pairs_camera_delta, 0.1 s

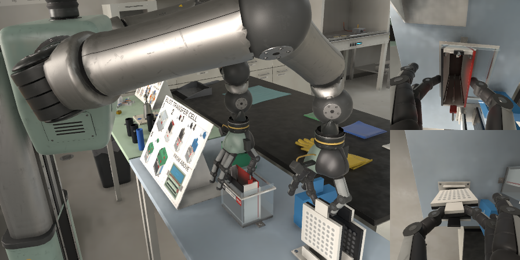R 294 166 769, 7 92 38, -48 -30 83, 30, tips 0 -26 145, 23 78 145, 0 22 146, -23 78 145. L 132 135 1005, 6 93 36, 91 -19 36, 52, tips 0 37 145, 23 -77 145, 0 -33 146, -23 -78 145. Base. Camera 643, -7 -93 -37

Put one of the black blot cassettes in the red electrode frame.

R: position x=-9 y=-46 z=-11 rotation rx=-0.8 ry=-11.6 rz=-4.6 grip=-15 thumb thumb_x=+0 thumb_y=+12 thumb_z=-4 index index_x=+0 index_y=+0 index_z=+0 middle middle_x=+0 middle_y=-21 middle_z=-8 ring ring_x=+0 ring_y=+0 ring_z=+0 | L: position x=+0 y=-2 z=-1 rotation rx=+0.0 ry=+0.0 rz=-0.1 grip=+4 thumb thumb_x=+0 thumb_y=+3 thumb_z=+0 index index_x=+0 index_y=+0 index_z=+0 middle middle_x=+0 middle_y=-2 middle_z=+0 ring ring_x=+0 ring_y=+0 ring_z=+0
